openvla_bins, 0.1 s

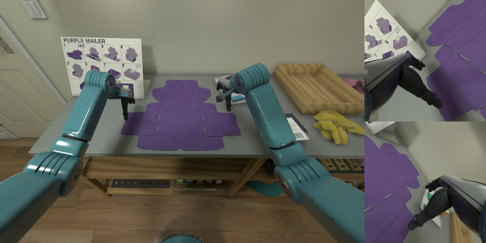R 174 -100 620, 12 50 86, -19 -83 51, 96, tips 15 -12 123, 21 106 124, 4 106 125. L -244 -57 681, 0 72 69, 0 69 -72, 96, tips 15 12 123, 21 -106 124, 4 -106 125. Base. Head 0 49. Camera 1347, 0 -66 -75

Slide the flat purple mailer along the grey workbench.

133 139 129 116 129 138 255 128 128 128 128 128 128 128 128 128 128 128 128 128 128 128 255 128 128 128 128 128 128 128 128 128 128 128 128 128 128
